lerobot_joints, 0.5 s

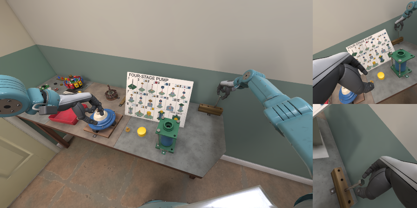R joints 58 43 -33 32 68 -51 -30, 594 -539 174, 0 0 -100, 100 3 0, 19, tips 15 23 124, 16 70 125, 6 44 74. L joints 68 59 -62 125 73 -62 45, 418 141 341, -14 -31 -94, -91 42 0, 15, tips 15 -26 125, 15 -68 126, 7 -44 74. Torso joints 427. Base. Camera 113 -16 685, 68 -14 -72, -20 -98 0
{"right_j1.pos": 58.1, "right_j2.pos": 42.9, "right_j3.pos": -32.7, "right_j4.pos": 32.4, "right_j5.pos": 68.0, "right_j6.pos": -51.1, "right_j7.pos": -29.8, "right_grip.pos": 20, "right_thumb_x.pos": 15.2, "right_thumb_y.pos": 22.9, "right_thumb_z.pos": 124.4, "right_index_x.pos": 15.5, "right_index_y.pos": 69.7, "right_index_z.pos": 125.4, "right_middle_x.pos": 6.3, "right_middle_y.pos": 43.6, "right_middle_z.pos": 74.2, "left_j1.pos": 67.9, "left_j2.pos": 59.1, "left_j3.pos": -62.1, "left_j4.pos": 125.0, "left_j5.pos": 73.4, "left_j6.pos": -61.7, "left_j7.pos": 45.3, "left_grip.pos": 16, "left_thumb_x.pos": 15.2, "left_thumb_y.pos": -25.7, "left_thumb_z.pos": 124.6, "left_index_x.pos": 15.0, "left_index_y.pos": -68.2, "left_index_z.pos": 125.5, "left_middle_x.pos": 6.5, "left_middle_y.pos": -43.9, "left_middle_z.pos": 74.4, "t1.pos": 426.5, "forward.pos": 0.0, "left.pos": 0.0, "turn_left.pos": 0.0}

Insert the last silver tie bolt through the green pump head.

{"right_j1.pos": 58.1, "right_j2.pos": 42.9, "right_j3.pos": -32.7, "right_j4.pos": 32.4, "right_j5.pos": 68.0, "right_j6.pos": -51.1, "right_j7.pos": -29.8, "right_grip.pos": 7, "right_thumb_x.pos": 15.3, "right_thumb_y.pos": 30.9, "right_thumb_z.pos": 124.4, "right_index_x.pos": 15.6, "right_index_y.pos": 60.5, "right_index_z.pos": 125.4, "right_middle_x.pos": 5.9, "right_middle_y.pos": 43.6, "right_middle_z.pos": 74.9, "left_j1.pos": 67.9, "left_j2.pos": 59.1, "left_j3.pos": -62.1, "left_j4.pos": 125.0, "left_j5.pos": 73.4, "left_j6.pos": -61.7, "left_j7.pos": 45.3, "left_grip.pos": 16, "left_thumb_x.pos": 15.3, "left_thumb_y.pos": -25.8, "left_thumb_z.pos": 124.5, "left_index_x.pos": 15.0, "left_index_y.pos": -68.4, "left_index_z.pos": 125.3, "left_middle_x.pos": 6.5, "left_middle_y.pos": -44.1, "left_middle_z.pos": 74.0, "t1.pos": 426.5, "forward.pos": 0.0, "left.pos": 0.0, "turn_left.pos": 0.0}
